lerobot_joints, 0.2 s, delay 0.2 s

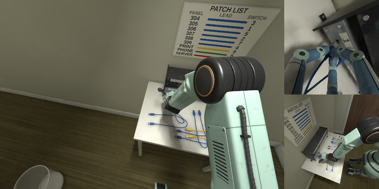R joints -18 44 110 29 -34 46, 601 145 85, 77 -1 -64, 32 -87 39, 5, tips 0 -13 146, 4 2 142, -11 10 147. Torso joints 266. Base. Camera 47 226 758, 61 13 -79, 21 -98 0
{"j1.pos": -18.1, "j2.pos": 43.7, "j3.pos": 110.3, "j4.pos": 28.6, "j5.pos": -34.5, "j6.pos": 45.6, "grip.pos": 4, "thumb_x.pos": 0.0, "thumb_y.pos": -13.2, "thumb_z.pos": 145.8, "index_x.pos": 3.8, "index_y.pos": 2.0, "index_z.pos": 142.4, "middle_x.pos": -11.2, "middle_y.pos": 9.6, "middle_z.pos": 146.6, "t1.pos": 265.7, "forward.pos": 0.0, "left.pos": 0.0, "turn_left.pos": 0.0}

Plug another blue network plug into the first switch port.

{"j1.pos": -18.8, "j2.pos": 43.8, "j3.pos": 107.1, "j4.pos": 38.1, "j5.pos": -30.3, "j6.pos": 42.9, "grip.pos": 0, "thumb_x.pos": 1.0, "thumb_y.pos": -3.2, "thumb_z.pos": 140.8, "index_x.pos": -1.2, "index_y.pos": -1.0, "index_z.pos": 139.3, "middle_x.pos": -0.2, "middle_y.pos": -1.4, "middle_z.pos": 139.6, "t1.pos": 265.7, "forward.pos": 0.1, "left.pos": 0.0, "turn_left.pos": 0.0}
